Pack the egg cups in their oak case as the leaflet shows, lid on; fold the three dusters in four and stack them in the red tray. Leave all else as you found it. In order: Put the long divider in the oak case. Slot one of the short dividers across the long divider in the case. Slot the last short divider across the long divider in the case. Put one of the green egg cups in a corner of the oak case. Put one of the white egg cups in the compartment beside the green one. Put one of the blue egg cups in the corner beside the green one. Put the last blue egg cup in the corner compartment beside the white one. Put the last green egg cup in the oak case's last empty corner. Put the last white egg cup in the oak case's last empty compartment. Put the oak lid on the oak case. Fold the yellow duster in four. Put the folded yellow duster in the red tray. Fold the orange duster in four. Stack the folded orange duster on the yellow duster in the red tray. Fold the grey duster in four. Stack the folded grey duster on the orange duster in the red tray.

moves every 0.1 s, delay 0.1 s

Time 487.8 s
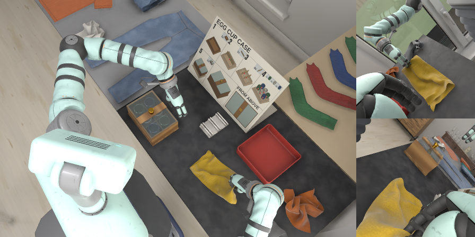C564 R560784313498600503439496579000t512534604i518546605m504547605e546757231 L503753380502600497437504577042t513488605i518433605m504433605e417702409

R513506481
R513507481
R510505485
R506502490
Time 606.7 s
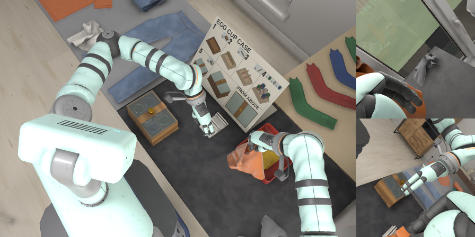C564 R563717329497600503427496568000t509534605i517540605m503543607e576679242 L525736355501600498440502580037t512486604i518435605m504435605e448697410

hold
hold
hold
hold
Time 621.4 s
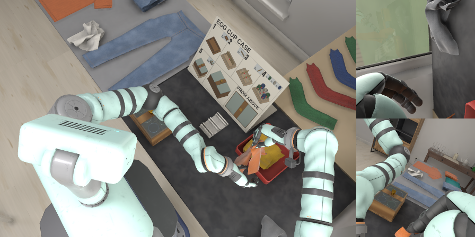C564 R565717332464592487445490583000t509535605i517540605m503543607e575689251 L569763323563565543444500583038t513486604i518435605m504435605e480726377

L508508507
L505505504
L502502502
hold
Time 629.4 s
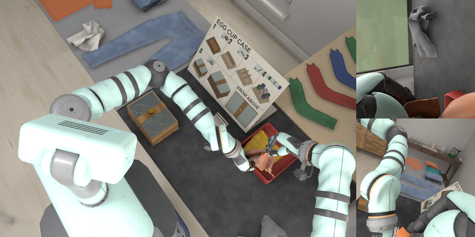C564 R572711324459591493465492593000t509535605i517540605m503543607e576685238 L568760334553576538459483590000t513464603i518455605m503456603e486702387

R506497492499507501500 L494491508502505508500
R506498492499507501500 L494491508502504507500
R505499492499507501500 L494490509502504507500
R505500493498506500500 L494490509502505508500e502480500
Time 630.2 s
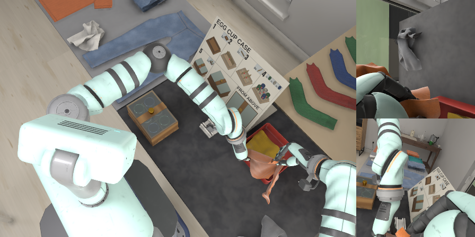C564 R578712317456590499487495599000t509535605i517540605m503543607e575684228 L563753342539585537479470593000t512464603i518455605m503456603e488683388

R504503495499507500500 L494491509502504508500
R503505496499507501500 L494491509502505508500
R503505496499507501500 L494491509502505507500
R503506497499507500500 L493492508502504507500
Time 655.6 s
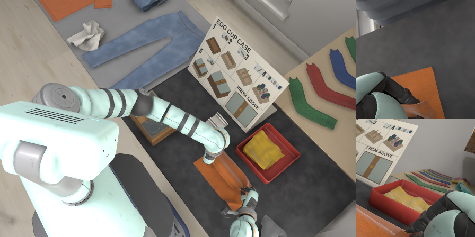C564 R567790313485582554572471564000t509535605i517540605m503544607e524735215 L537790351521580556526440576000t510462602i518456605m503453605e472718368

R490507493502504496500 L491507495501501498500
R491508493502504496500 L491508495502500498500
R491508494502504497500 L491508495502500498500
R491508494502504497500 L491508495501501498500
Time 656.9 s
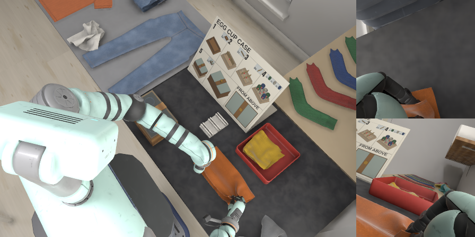C564 R560798308500579562575460552000t509534605i517539605m503544607e512738213 L530799346527576559524435573000t510462602i518456605m503453605e466724366

R498503498t505513496i500495498m501494496 L497502501t504498499i500503498m500503499
R498502497t504499499i502506501m500503498 L497502500t503510502i500493500m500496500
R499500497t504501499i502505501m500499498 L497501500t503509502i500495500m500498500
R498499497t505496499i502510500m499504498 L496500500t503514503i500489501m501492500
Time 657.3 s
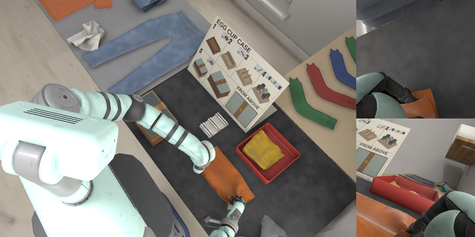C564 R559800307500579562575459552000t508533605i516540605m504545607e512738212 L529800346527576559524435573000t510464602i518455605m503452605e466724366

R497499496t505500499i501508501m499500499 L495499499t501507501i500495500m500497500
R497499495t504495499i501512498m499507499 L495499498t500508500i500492500m500493500
R496499493t501498500i500504500m500503500 L494499497t500501500i500499500m500499500
R496498490t499493500i500506500m501507500 L492499496t500506500i500494500m500494500
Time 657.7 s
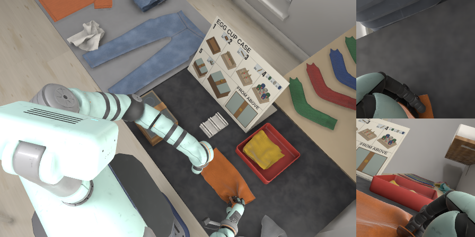C564 R559800305500579561575459552004t514531604i518549605m503547605e512737211 L528800345527576559524435573017t513475605i518446605m503446605e465725367

R496498487t499495501i500502501 L489498495t500502500i500498500m500498500
R494498484t499491500i500507500m500509500 L487498494t500505500i500495500m500495500
R493497482t499497500i500502500m500502500 L485498494t500502500i500498500m500498500
R493495482501500500500t500493500i500506500m500506500 L485496494t500504500i500497500m500497500
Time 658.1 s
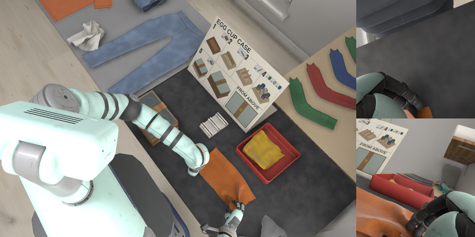C564 R557800298500579561575460552021t513523604i518556605m504556605e512735204 L523800343527576559523435573027t512480604i518441605m503441605e460727368

R493493483t500498500i500502500m500502500 L486493493t500502500
R493488486t500494500i500506500m500506500 L487488493t500503500i500497500m500497500
R494484489t500498500i500502500m500502500 L489484493e492502504
R496480493t500494500i500505500m500505500 L493480494500500500500t500504500i500496500m500496500
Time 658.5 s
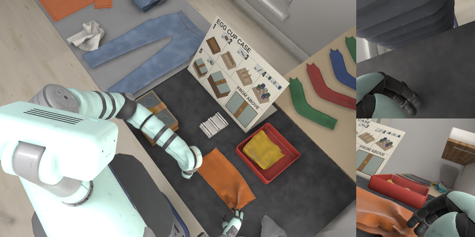C564 R554797292500579562576459551028t513520604i518560605m504560605e510732199 L518797340527576559524435573031t512483604i518438605m503439605e458727370

R496477497t500497500i500502500m500502500 L496478496t500502500i500498500m500498500
R497479500t500495500i500505500m500505500 L499479498t500504500i500497500m500497500
R498483502 L500482498
R499490501t500497500 L500489499m500498500
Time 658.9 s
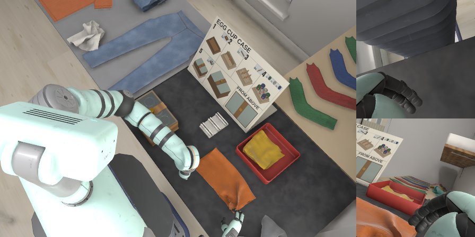C564 R553788290500579562576459551038t513514604i518565606m504565605e501731195 L516788338527576559523435573039t512486605i518435605m503435605e457726372

hold
R499498500
hold
R499498501499500500500
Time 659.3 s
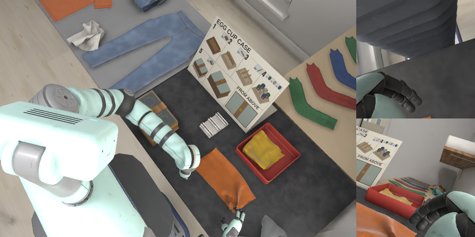C564 R553786290500578562576459551042t513512604i518567605m504567605e501731194 L516786338527576559524435573041t512488604i518434605m503433605e457726373

R499497503497498500500 L501498500499498500500
R500496505494497500500 L502497500497496499500
R501495506490495500500 L503496499495494499500
R500494507487494501500e487511518 L503496499493492499500
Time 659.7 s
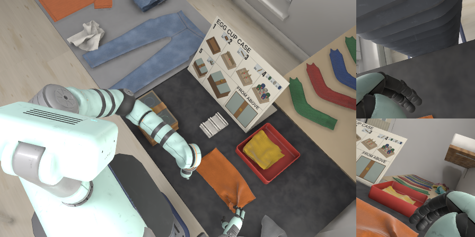C564 R553786291498583556574463557042t513512604i518567605m504567605e499733196 L517786337525578558520437575041t512488604i518434605m503433605e457726373

R501493508486493501500e492511519 L504496500493492499500
R501493508486493500500e501508516 L504496500493492500500
R501493507486494500500 L505496499493491500500
R501494507486494501500 L505496499494491499500
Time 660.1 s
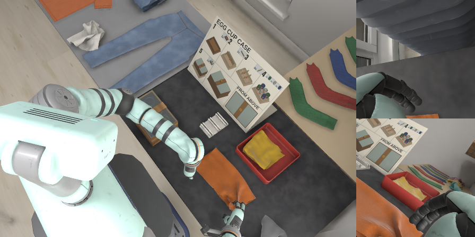C564 R553784294493592538567477570042t513512604i518567605m504567605e496737204 L519785337518584552509446584041t512488604i518434605m503433605e456726373

R501495506486493501500 L504497499494492499500
R500495506486493500500 L504496499493492499500
R500494506486493500500 L504496499493492499500
R500494507487493501500 L504496500493492499500
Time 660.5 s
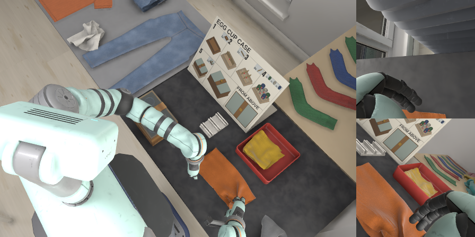C564 R554782296490598516560493580042t513512604i518567605m504567605e502739209 L521784336513588545498455589041t512488604i518434605m503433605e456726373

R500495506490491500500 L504496500494492499500
R500496505493489499500 L504496499494492500500
R500496504497487499500 L504496498493491500500
R500496504500486499500 L504496498493491499500
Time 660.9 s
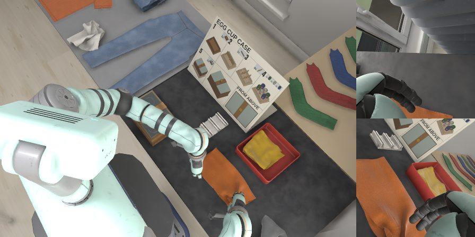C564 R554781298489599501547504588042t513512604i518567605m504567605e511739214 L523783336508592538486464592041t512488604i518434605m503433605e455727373

R500496504502485498500 L503496499494492499500
R500497503502485498500 L503496500494492499500
R500497504501485499500 L504496499493492499500
R499497504501485499500 L504496499493492499500
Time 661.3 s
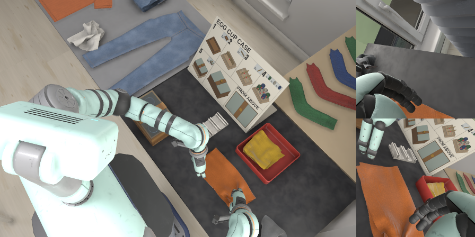C564 R555780300492600501526501597042t513512604i518567605m504567605e519736212 L525782335505596529473473593041t512488604i518434605m503433605e453727373

R500497504502485498500e513495501 L504496500493491499500
R500497503502485498500e512495503 L503497500493491499500
R499497503501485499500 L503496499494492499500
R500497503501485498500 L504496499494492499500i500499500
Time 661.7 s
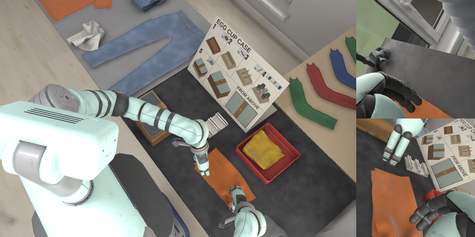C564 R555779302494600501503499600042t513512604i518567605m504567605e525733213 L527781335503598519461483590041t512488604i518434605m503433605e451728373

R500498503501485498500 L504497499493492500500
R500498503501485499500 L503497499493492500500
R500497502501485499500 L504496500494491499500e494506495
R499497502501485498500 L504496500494491499500
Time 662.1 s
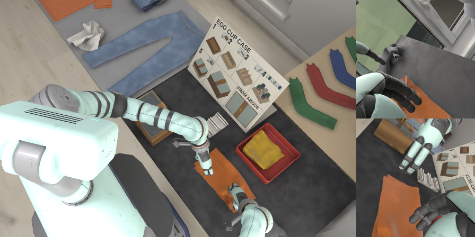C564 R556779303496600502477498597042t513512604i518567605m504567605e533730215 L529779334501600508448494585042t512488604i518433605m503433605e449730371

R499497503502485498500 L503497499493492499500
R500498503501486498500 L503497499493492499500
R500498502501489499500 L502497500495493499500
R499498501501492499500 L501497500497496499500
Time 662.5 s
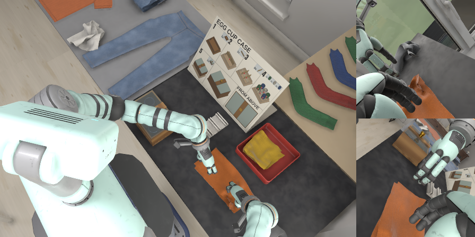C564 R556779304498600503459497591042t513512604i518567605m504567605e537729218 L531779334502600499439501579042t512488604i518433605m503433605e448731370

R499498501
R499498500500499500500 L499499499500499500500
hold
L499498500
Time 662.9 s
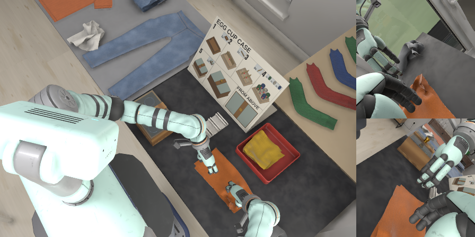C564 R556778304499600504454496589042t513512604i518567605m504567605e538728219 L531779333502600498437503577042t512488604i518433605m503433605e447732369

hold
hold
R499501500 L499501500e502500504
R499508500e511500497 L499508500e504501512
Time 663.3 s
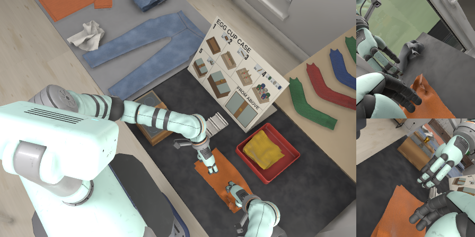C564 R556778304499600504454496589042t513512604i518567605m504567605e538728219 L531778333502600498437503577042t512488604i518433605m503433605e447732370

R499517500e519502495 L499517500e506506517
R499522500e518507496 L499522500499500500500e507511517
R499524500e515510497 L499524500e507512515
R500520499500500500500e514510498 L499520500e507511514
